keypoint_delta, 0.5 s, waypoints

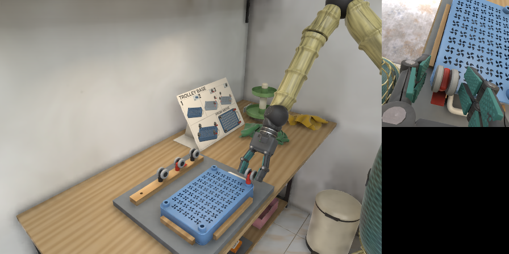R 207 574 772, -44 77 -47, -74 -1 67, 58. Camera 691, -1 44 90, 100 2 0

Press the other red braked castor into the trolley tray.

R480448510
